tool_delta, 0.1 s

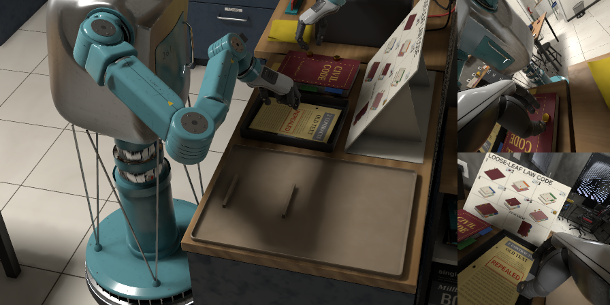R 76 1040 1470, 12 94 31, 93 0 -36, 37, tips 15 11 124, 15 82 126, 6 43 74. L 182 1068 1804, 0 100 -1, 93 1 37, 26, tips 15 -26 125, 24 -68 125, 6 -67 125. Base. Camera 1143, -3 63 78, 100 5 0

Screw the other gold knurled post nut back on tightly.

R500500499500500500499t500500500i500501500m500500500 L499500496500500500502t501501500i500500500m500499500 B500500500
